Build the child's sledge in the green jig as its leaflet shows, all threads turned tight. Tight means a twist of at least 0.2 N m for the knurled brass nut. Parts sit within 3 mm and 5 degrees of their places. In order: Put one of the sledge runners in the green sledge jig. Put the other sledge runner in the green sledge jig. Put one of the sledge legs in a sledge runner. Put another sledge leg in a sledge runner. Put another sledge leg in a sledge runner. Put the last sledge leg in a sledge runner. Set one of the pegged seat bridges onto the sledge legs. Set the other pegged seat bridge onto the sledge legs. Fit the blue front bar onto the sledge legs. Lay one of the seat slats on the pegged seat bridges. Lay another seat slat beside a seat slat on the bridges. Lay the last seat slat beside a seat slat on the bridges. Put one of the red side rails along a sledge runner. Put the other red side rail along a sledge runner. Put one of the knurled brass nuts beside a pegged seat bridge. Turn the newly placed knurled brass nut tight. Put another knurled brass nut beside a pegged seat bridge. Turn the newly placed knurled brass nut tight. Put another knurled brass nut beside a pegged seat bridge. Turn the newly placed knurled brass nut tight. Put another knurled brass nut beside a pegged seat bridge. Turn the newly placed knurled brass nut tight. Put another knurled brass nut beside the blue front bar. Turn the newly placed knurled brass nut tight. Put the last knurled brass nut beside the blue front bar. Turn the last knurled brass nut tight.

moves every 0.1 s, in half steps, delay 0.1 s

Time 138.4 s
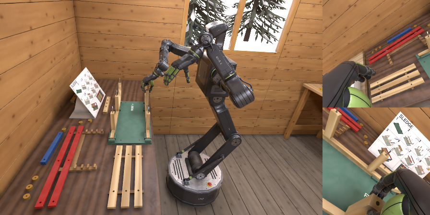C529 R486656591498600501401498487019t514530625i523565625m506564626r490543556l478542551e518584669 L527587475500600500596500528096t515512623i521394624m504394625r487393622l472396602e598588449

R502550502e493528492
R504538502e493522492
R502524502e496516494
R500514502
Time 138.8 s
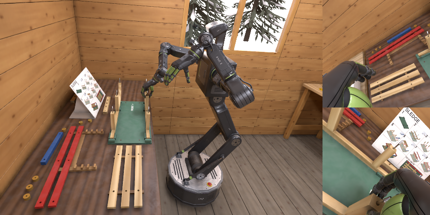C529 R486666591498600501401498487019t514530625i523565625m506564626r490543556l478542551e517590667 L527586475500600500596500528096t515512623i521394624m504394625r487393622l472396602e598589449

R504518504
R502504502
Rt501510498i500496499m500494498
Rt500503499i500498499m500498499
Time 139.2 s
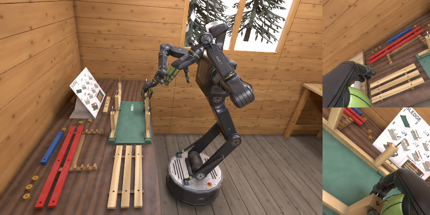C529 R486668591498600501401498487019t514530625i523565625m506564626r490543556l478542551e516592666 L527587475500600500596500528096t515512623i521394624m504394625r487393622l472396602e598588449

Rt500499500i500501500m500501500
Rt500497500i500503500m500503500
Rt500495500i500505500m500505500
Rt500494499i500506500m500506499r500498503l500500503
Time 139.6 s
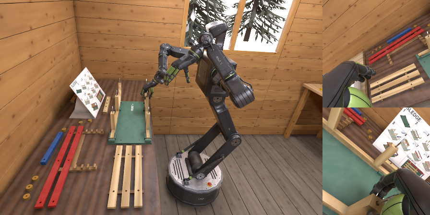C529 R486668591498600501401498487024t514527625i523567625m506566626r490543556l478542551e516592666 L527587475500600500596500528096t515512623i521394624m504394625r487393622l472396602e598588449

Rt501496500i500503501m500504500r500499503l500499503
Rr500498507l501498506
Ri500499500r500500504l500499504
Rt500501500m500499500r500500504l500500503
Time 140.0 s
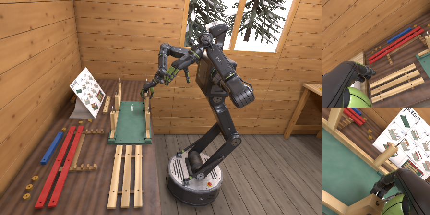C529 R486668591498600501401498487034t515522625i523571626m506571626r490541561l479540556e516592666 L527587475500600500596500528096t515512623i521394624m504394625r487393622l472396602e598588449

Rr500500502l500500502
Rr500500502
hold
R502496504r500499501l501500501
R502482502r500499501
R500464502
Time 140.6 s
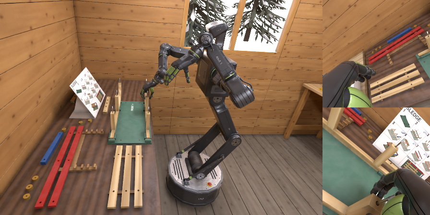C529 R486668591498600501401498487032t515523625i523570625m506570625r490541565l478540559e516592666 L527587475500600500596500528096t515512623i521394624m504394625r487393622l472396602e598588449

R500448502r500500501l500499501
R502438502
R502422502500500498500e510454505
R500408502e515444509
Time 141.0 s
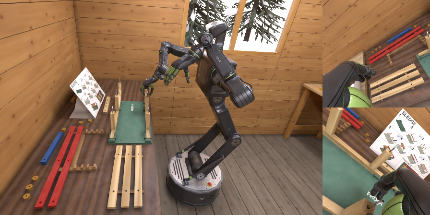C529 R486659591497600501401498487032t515523625i523570625m506570625r490540566l479539560e518587668 L527587475500600500596500528096t515512623i521394624m504394625r487393622l472396602e598588449

R500408502500500496500e517446511
R502418502e514458505
R502436502498500498500e512470505
R500458502
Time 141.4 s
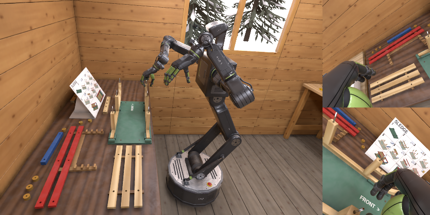C529 R486640591500600501401500487032t515523625i523570625m506570625r490540566l479539560e521576670 L527587475500600500596500528096t515512623i521394624m504394625r487393622l472396602e598588449

R500478502
hold
R502498502
hold
hold
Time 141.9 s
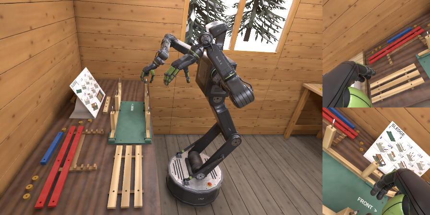C529 R486635591500600500401500487032t515523625i523570625m506570625r490540566l479539560e522574671 L527587475500600500596500528096t515512623i521394624m504394625r487393622l472396602e598589449

B506505500
B516514500
B528524500
B537531499
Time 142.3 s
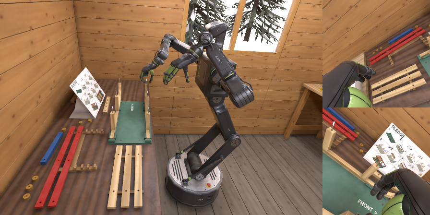C529 R483634589499600499401499487032t515523625i523570625m506570625r490540566l479539560e519574668 L525586472499600500596501528096t515512623i521394624m504394625r487393622l472396602e595589447

B543536499
B546538499
B545538500
B540534500
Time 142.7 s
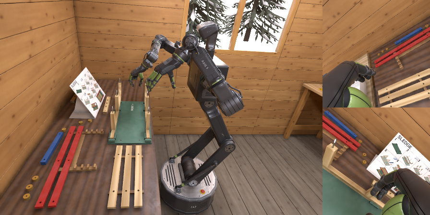C529 R464635569500600500401500487032t515523625i523570625m506570625r490540566l479539560e504574651 L506587453500600501596500528096t515512623i521394624m504394625r487393622l472396602e579589430

B533528500
B523519499
B511509499
hold
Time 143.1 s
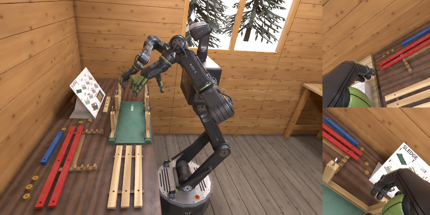C529 R453635557500600500401500487032t515523625i523570625m506570625r490540566l479539560e491574639 L494587441500600501596500528096t515512623i521394624m504394625r487393622l472396602e566588417

hold
hold
hold
hold
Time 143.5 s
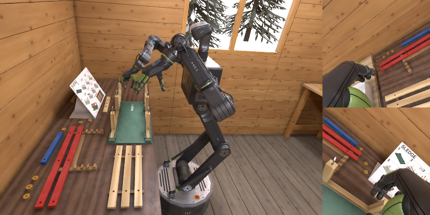C529 R455634559500600500401499487032t515523625i523570625m506570625r490540566l479539560e491574638 L496586443499600500596501527096t515512623i521394624m504394625r487393622l472396602e565588416

hold
hold
hold
hold
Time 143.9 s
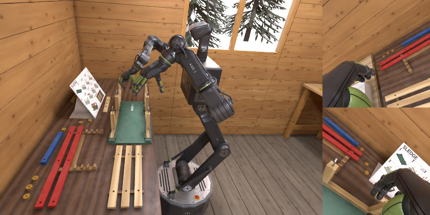C529 R453635558500600500401500487032t515523625i523570625m506570625r490540566l479539560e490574637 L494587441500600500596500527096t515512623i521394624m504394625r487393622l472396602e565589416

R489504517t500498500i500502500m500502500
R473510532t500494500i500506500m500506500
R456518552
R443522567
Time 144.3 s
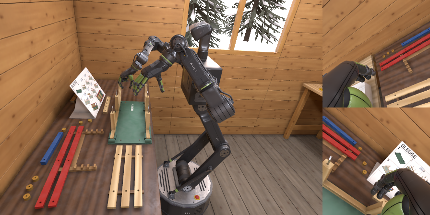C529 R450636562500600500401500487039t515520625i523574625m506574626r490540566l479539560e491575640 L495587441500600500596500528096t515512623i521394624m504394625r487393622l472396602e565589416

R434528580
R429528584e519524539
R427530586e517520531
R429528584
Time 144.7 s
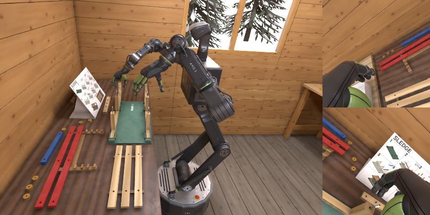C529 R435643579500600500401500487043t515518625i523576625m506576626r490540566l479539560e495581649 L495587442500600500596500527096t515512623i521394624m504394625r487393622l472396602e565589416

R429530586
R429530584
R429532584
R429534584 L502498502
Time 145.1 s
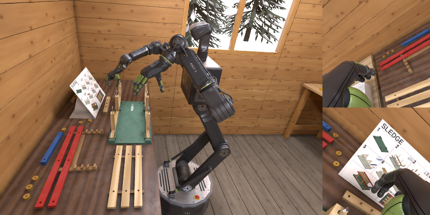C529 R419649596501600500401500487044t515518625i523576625m506576626r490540566l479539560e497587653 L495587442500600500596500528096t515512623i521394624m504394625r487393622l472396602e566589416

R432542580e487528489
R440550571e482528481
R449560558
R461568543
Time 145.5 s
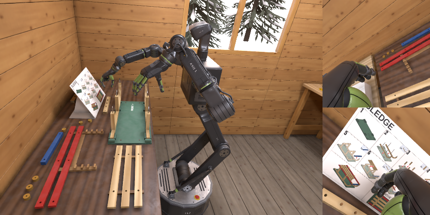C529 R404660612501600500401501487044t515518625i523576625m506576626r490540566l479539560e495593652 L495587442500600500596500528096t515512623i521394624m504394625r487393622l472396602e566589416

R476576528
R489584515
R498586504
R502580500
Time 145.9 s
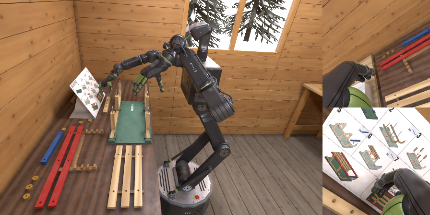C529 R399677618500600499401500487044t515518625i523576625m506576626r490540566l479539560e492603647 L495587442500600500596500527096t515512623i521394624m504394625r487393622l472396602e566589416

R502564500e492530477
R502544500e492522481
R502522500
hold
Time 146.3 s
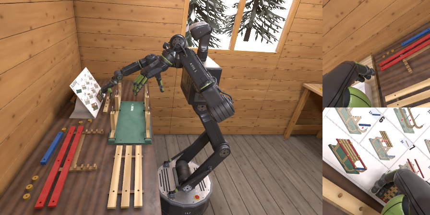C529 R399690618500600499401500487044t515518625i523576625m506576626r490540566l479539560e490610643 L495587442500600500596500527096t515512623i521394624m504394625r487393622l472396602e566589416

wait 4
R502496500
hold
hold
R502498500
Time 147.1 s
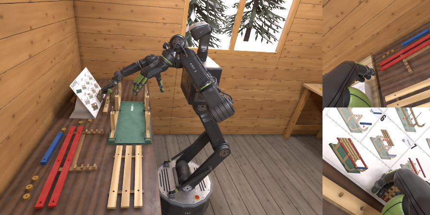C529 R399690617500600499401500487044t515518625i523576625m506576626r490540566l479539560e490611642 L495587442500600500596500527096t515512623i521394624m504394625r487393622l472396602e566589416

hold
R502500500
R504512500
R504526498
R504536498
R504536498
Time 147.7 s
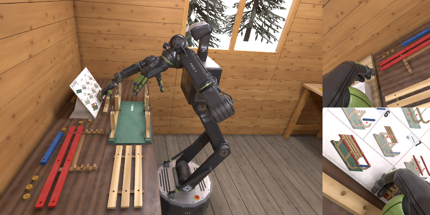C529 R399694617500600499401500487044t515518625i523576625m506576626r490540566l479539560e490613641 L495587442500600500596500527096t515512623i521394624m504394625r487393622l472396602e566589416

R504534500
R504528500
R504526502
R502520502
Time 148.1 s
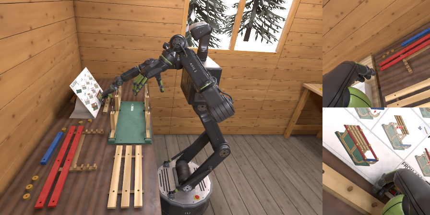C529 R399701617500600499401500487044t515518625i523576625m506576626r490540566l479539560e489618638 L495587442500600500596500527096t515512623i521394624m504394625r487393622l472396602e566589416

R502512500
hold
hold
R502496502502500500500t500507500i500495500m500495500
